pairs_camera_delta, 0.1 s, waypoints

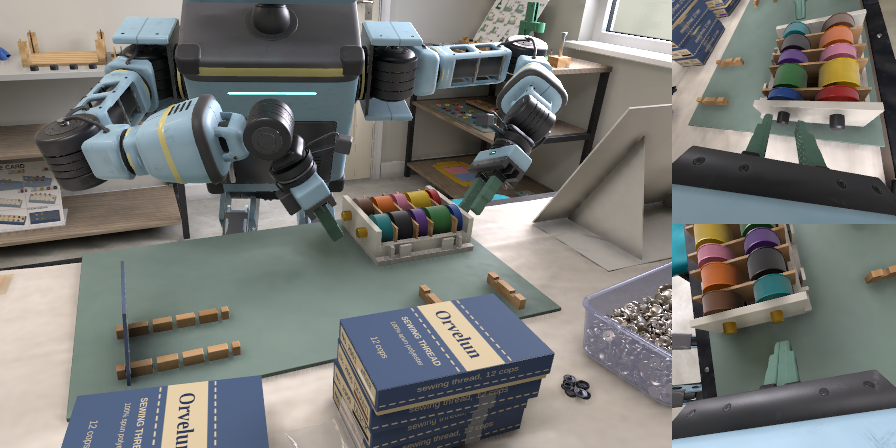R -2 13 895, 45 72 53, 33 42 -85, 0. L 244 -31 983, -57 80 -19, -32 -1 95, 32. Base. Camera 454, 2 -90 -44

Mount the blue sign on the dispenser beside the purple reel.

R: position x=-2 y=-34 z=-18 rotation rx=+0.2 ry=-0.2 rz=-0.1 | L: position x=-3 y=-47 z=+23 rotation rx=+1.3 ry=+6.3 rz=-2.6 | base forward=+0 left=+0 turn_left=-0.1
